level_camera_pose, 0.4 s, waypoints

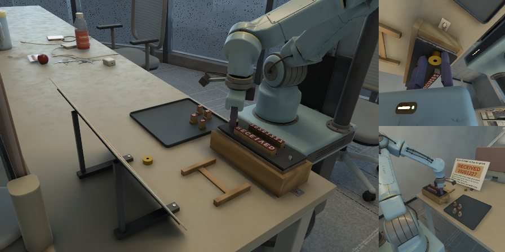R 137 375 726, 0 100 0, 23 0 97, 30. Camera 1211, 2 49 87, 100 -5 0
R534594431500600500523500597030

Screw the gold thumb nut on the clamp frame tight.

R534594432500600500518500598030
